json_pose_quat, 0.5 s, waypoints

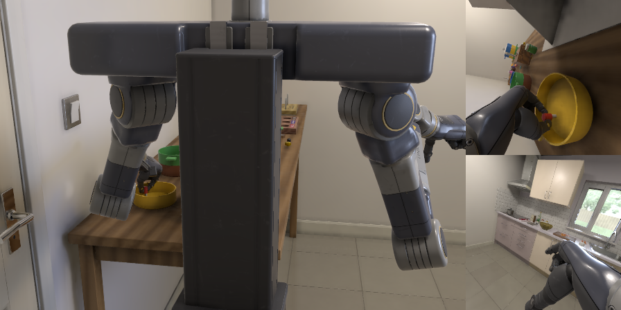R 502 -418 250, 53 -23 -82, 29 -86 43, 72, tips 15 -13 123, 15 106 124, 7 44 74, -10 40 66, -22 39 60. L 617 437 41, 25 38 -89, -87 49 -3, 3, tips 16 -34 124, 16 -58 125, 6 -45 63, -10 -43 56, -22 -41 51. Base. Camera -799 -148 596, 94 20 -28, 21 -98 0
{"right": {"position": [0.502, -0.418, 0.250], "rotation": [0.176, 0.932, 0.201, 0.244], "gripper": 0.072, "thumb": [0.015, -0.013, 0.123], "index": [0.015, 0.106, 0.124], "middle": [0.007, 0.044, 0.074], "ring": [-0.010, 0.040, 0.066], "little": [-0.022, 0.039, 0.060]}, "left": {"position": [0.617, 0.437, 0.041], "rotation": [0.207, -0.492, 0.839, 0.103], "gripper": 0.003, "thumb": [0.016, -0.034, 0.124], "index": [0.016, -0.058, 0.125], "middle": [0.006, -0.045, 0.063], "ring": [-0.010, -0.043, 0.056], "little": [-0.022, -0.041, 0.051]}, "base": [0.000, 0.000, 0.000]}

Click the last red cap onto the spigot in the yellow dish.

{"right": {"position": [0.503, -0.418, 0.250], "thumb": [0.016, -0.013, 0.123], "index": [0.016, 0.106, 0.124], "middle": [0.006, 0.044, 0.074], "ring": [-0.010, 0.041, 0.066], "little": [-0.021, 0.039, 0.060]}, "left": {"position": [0.618, 0.436, 0.024], "gripper": 0.000, "thumb": [0.016, -0.045, 0.121], "index": [0.018, -0.047, 0.122]}}
